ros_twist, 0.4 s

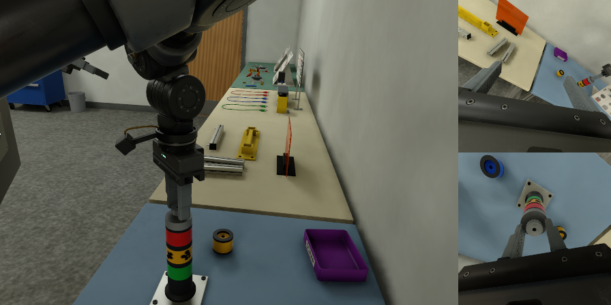R 416 -35 205, 0 0 -100, -24 97 0, 36. L 294 555 362, 83 -39 -41, -29 -91 29, 110. Base. Camera 312 -558 528, 33 87 -37, 94 -34 4

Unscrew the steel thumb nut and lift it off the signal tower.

right_twist: {linear: {x: 0.000, y: 0.000, z: 0.000}, angular: {x: -0.01, y: 0.00, z: -2.01}}
right_gripper: {position: 0.036}
left_twist: {linear: {x: 0.000, y: 0.000, z: 0.000}, angular: {x: 0.00, y: 0.00, z: 0.00}}
left_gripper: {position: 0.110}
cmd_vel: {linear: {x: 0.000, y: 0.000}, angular: {z: 0.000}}
